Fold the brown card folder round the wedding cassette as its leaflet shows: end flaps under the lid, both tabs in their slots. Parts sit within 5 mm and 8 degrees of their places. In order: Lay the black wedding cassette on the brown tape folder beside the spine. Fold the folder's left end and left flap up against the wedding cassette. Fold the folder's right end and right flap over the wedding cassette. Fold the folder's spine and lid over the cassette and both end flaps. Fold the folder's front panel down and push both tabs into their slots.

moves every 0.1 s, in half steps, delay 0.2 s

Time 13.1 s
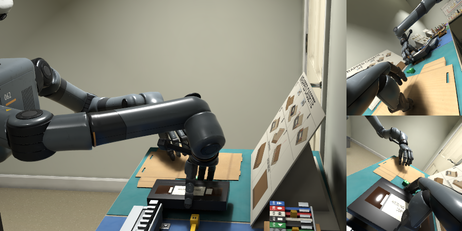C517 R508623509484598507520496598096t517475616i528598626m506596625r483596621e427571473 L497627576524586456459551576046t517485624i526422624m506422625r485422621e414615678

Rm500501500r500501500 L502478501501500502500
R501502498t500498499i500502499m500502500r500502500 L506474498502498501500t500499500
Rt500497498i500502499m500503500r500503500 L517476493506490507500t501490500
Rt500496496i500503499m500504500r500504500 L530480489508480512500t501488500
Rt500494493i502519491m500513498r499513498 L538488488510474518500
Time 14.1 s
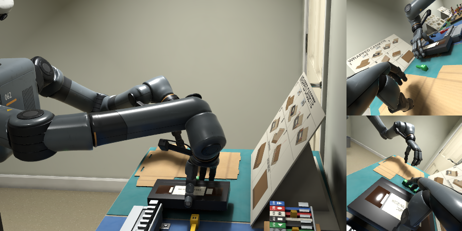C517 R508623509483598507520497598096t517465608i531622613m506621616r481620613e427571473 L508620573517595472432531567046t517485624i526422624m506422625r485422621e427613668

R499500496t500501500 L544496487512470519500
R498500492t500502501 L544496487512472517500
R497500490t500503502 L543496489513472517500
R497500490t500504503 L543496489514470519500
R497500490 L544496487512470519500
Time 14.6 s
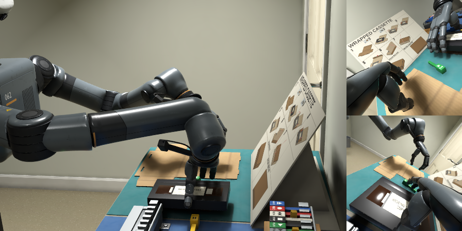C517 R508623508484598507521497598096t517465607i531624612m506625613r480625609e427571473 L520619570505599487413511548046t517485624i526422624m506422625r485422621e441608655

R497500490 L544496487512470517500
L545496489513472517500
L543496489513472517500
L533496490510476514500
L523498493507484510500
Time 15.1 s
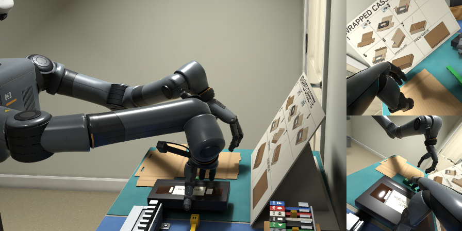C517 R508623506484598507521497598096t517468610i531624612m506625613r480625609e427571472 L531619567489599499403489522046t517485624i526422624m506422625r485422621e452598638

L512500498504492505500
hold
R500500500
hold
hold
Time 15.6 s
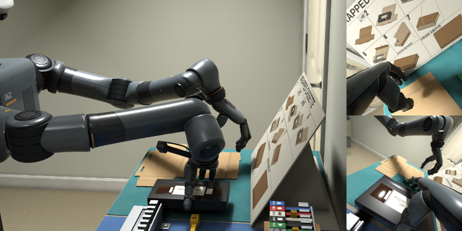C517 R508623506484598507520497598096t517468610i531624612m506625613r480625609e427571472 L535618566482598502402482512046t517485624i526422624m506422625r485422621e455591628

hold
Rt500503504i499493505m500494504r501494504
R498502501t500512508i499487509m500489508r501489508
Rt500512508i498486509m500488509r501488508
R500500500t500510506i498486508m500488508r501489507
Ri499487505m500488505r501488505
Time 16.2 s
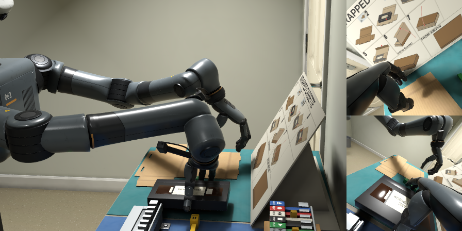C517 R508623506484598507520497598096t517472614i531619616m506621616r481620613e427571472 L535618566482598502402482512046t517485624i526422624m506422625r485422621e455591628

Rt499494498i500499500m500487503r501489503
Rt499489493m500488501r501490502
Rt499495497i500501500m500502500r500498501
Rt500508503i500492503m500502500
Rt500522509i499485505m500499501r500501500
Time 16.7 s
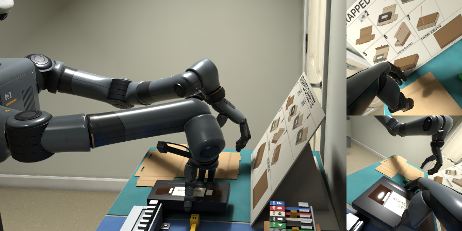C517 R508623506484598507520497598096t516473615i529609622m506601624r483601621e427571472 L535618566482598502402482512046t517485624i526422624m506422625r485422621e455591628

Rt500522508i499485504m500494501
Rt500516506r500498500
Rt501510504i499490503m500497500r500497501
Rr500496501
hold
Rt500509504m500497501r500498500
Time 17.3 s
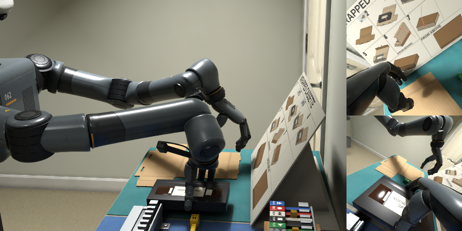C517 R508623506483598507520497598096t516481618i529605624m506603625r482603621e427571472 L535618566482598502402482512046t517485624i526422624m506422625r485422621e455591628

Rt499504502i499491503m500499501
Rt500499500i500494502m500501500r500499500
Ri500496501
R499498498
R499492498i500498501
R500486500t500504502
R500482500t500505502i500502499
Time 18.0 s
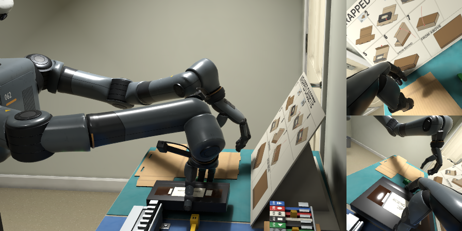C517 R508623506484598507520496598096t516476616i529603624m506603625r483601621e427571472 L535618566482598502402482512046t517485624i526422624m506422625r485422621e455591628

R500486500i500501500
hold
Rt500502501i500501500m500499500r500499500
Rt500495498i500497500m500496500r500496500
Rt500501500i500496500
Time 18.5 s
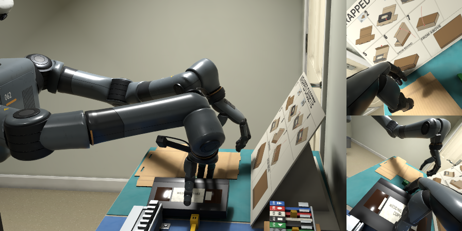C517 R507620506484598507520497598096t517480618i529601625m506604625r483601621e426570472 L535618566482598502402482512046t517485624i526422624m506422625r485422621e455591628

Rt500502501i500498499m500496500
Ri500502498m500496500
Ri500504498
Ri500504498
Rt500496498i500503499m500498500
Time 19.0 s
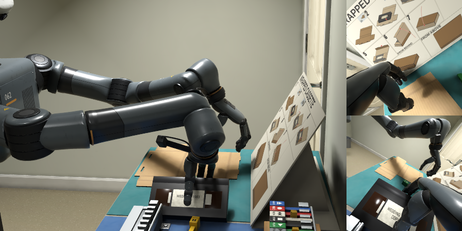C517 R508620506484598507520497598096t517482619i528594627m506598625r483597621e426570472 L535618566482598502402482512046t517485624i526422624m506422625r485422621e455591628

Rt500488494i501508498m500500499
Rt500495497i500504498
Rt500504502m500501500
hold
Ri500499499
hold
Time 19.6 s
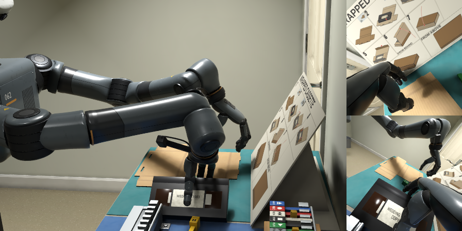C517 R508620506484598507520497598096t517478617i528597625m506597624r483597621e426570472 L535618566482598502402482512046t517485624i526422624m506422625r485422621e455591628

Rt500499500
Rt500497499i500495501m500497500
Rt500488494i500501500m500499500
Rt500496497i500501500m500501500
Rt500504502m500501500
Rm500501500
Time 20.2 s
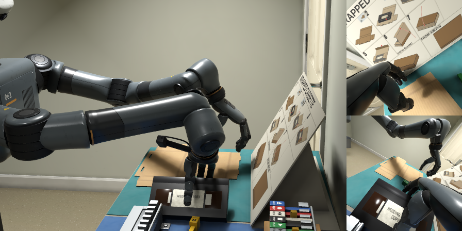C517 R508620506483598507520497598096t517479618i528594625m506595625r483597621e426570472 L535618566482598502402482512046t517485624i526422624m506422625r485422621e455591628

Rt500506503
Rt500504502
Rt500508503
Rt500510504
hold
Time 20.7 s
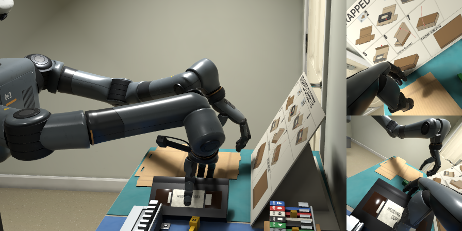C517 R508620506483598507520497598096t517482620i528596625m506597625r483597621e426570472 L535618566482598502402482512046t517485624i526422624m506422625r485422621e455591628

Rt500505501
Ri500503500m500503500r500502500
R499496498502500499500t500496499i501508499m500509500r499507500
R499490498504500499500t500490496i501513496m500514498r499512498
R498490494510500497500t500484493i502516493m500517494r499515495
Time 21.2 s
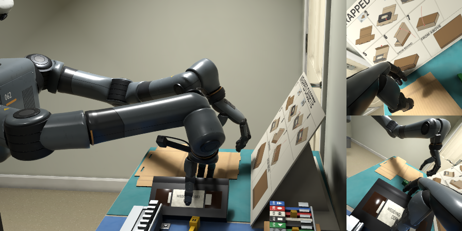C517 R508620506484598507520496598089t517493623i528598625m506598625r483598621e426570472 L535618566482598502402482512046t517485624i526422624m506422625r485422621e455591628

R495496489518500497500t500485493i502515492m500513493r498516492
R493502483524500495500t500489495m500510494r499510495
R493506483525500494500r499506496
R493506483525500494500
R493506485525500494500r500501499
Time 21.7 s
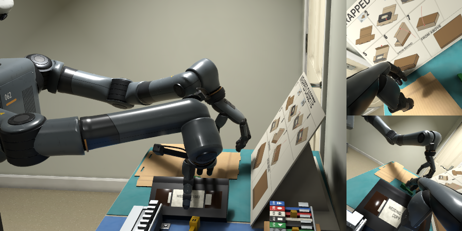C517 R507619503487597521520482596096t517475616i530618616m506618618r481618614e425572470 L535618566482598502402482512046t517485624i526422624m506422625r485422621e455591628

R495506485525500494500
R493508485526500496500
R493508485526500496500
R493506485525500494500
R496506487522500496500
